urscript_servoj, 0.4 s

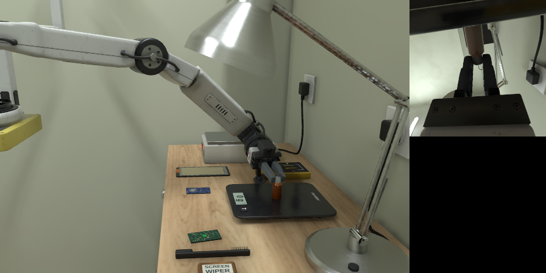R joints -25 90 40 -67 89 -47, 681 77 69, 17 -93 -31, 98 17 1, 13. Camera 465 -629 359, 7 96 -26, 100 -8 0
servoj([-0.4385, 1.5751, 0.7042, -1.1619, 1.5507, -0.8117])
rq_move(205)

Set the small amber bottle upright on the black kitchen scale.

servoj([-0.4393, 1.5832, 0.6982, -1.1614, 1.5504, -0.8099])
rq_move(216)
